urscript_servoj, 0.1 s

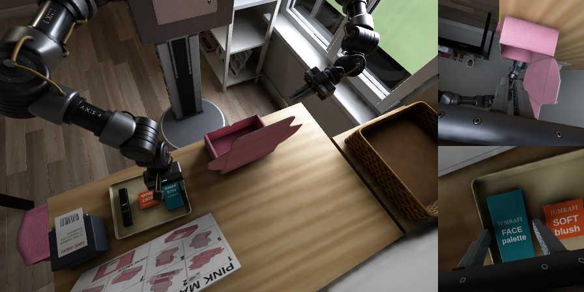R joints 94 30 -124 93 -52 -11 -23, 589 -266 28, 25 -2 -97, -8 -100 0, 71. L joints 71 64 -87 98 -33 45 48, 493 256 166, 0 -92 -38, 100 1 -1, 10. Torso joints 734. Base. Camera 796 -209 720, -38 22 -90, 42 91 4
servoj([1.6480, 0.5231, -2.1672, 1.6263, -0.9086, -0.1910, -0.4016]) # right
rq_move(92) # right
servoj([1.2314, 1.1220, -1.5138, 1.7092, -0.5757, 0.7783, 0.8448]) # left
rq_move(232) # left
set_torso([0.734])
set_base([0.000, 0.000, 0.0000])

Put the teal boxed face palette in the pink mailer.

servoj([1.6368, 0.5172, -2.1722, 1.6107, -0.9058, -0.1878, -0.4091]) # right
rq_move(98) # right
servoj([1.2332, 1.1178, -1.5142, 1.7045, -0.5780, 0.7792, 0.8460]) # left
set_base([0.000, 0.000, 0.0002])
